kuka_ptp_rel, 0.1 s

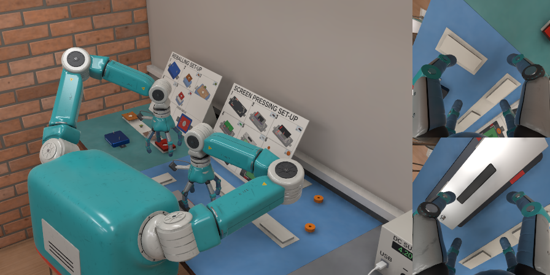R joints 98 41 -61 122 -76 98 -66, 328 -77 88, 0 -1 -100, 98 -20 0, 101, tips 0 -58 123, 58 0 123, 0 56 123, -59 0 123. L joints 142 62 -124 111 -50 67 123, 423 211 125, 0 0 -100, 33 94 0, 102, tips 0 58 123, 57 0 123, 0 -57 123, -56 0 123. Torso joints 293. Base. Camera -498 -955 938, 62 63 -47, 71 -71 -3

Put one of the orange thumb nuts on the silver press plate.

R: PTP_REL {A1 -1.51, A2 3.67, A3 0.30, A4 -1.47, A5 -0.69, A6 0.39, A7 -5.83}
R: GRIP(85.6)
R: SET_thumb({thumb_x 0.0, thumb_y 2.0, thumb_z -0.1})
R: SET_index({index_x -3.5, index_y 0.0, index_z -0.2})
R: SET_middle({middle_x 0.0, middle_y -4.1, middle_z -0.2})
R: SET_ring({ring_x 3.0, ring_y 0.0, ring_z 0.0})
L: GRIP(87.6)
L: SET_thumb({thumb_x 0.0, thumb_y -2.2, thumb_z -0.1})
L: SET_index({index_x -3.8, index_y 0.0, index_z -0.3})
L: SET_middle({middle_x 0.0, middle_y 3.7, middle_z -0.2})
L: SET_ring({ring_x 3.8, ring_y 0.0, ring_z -0.3})
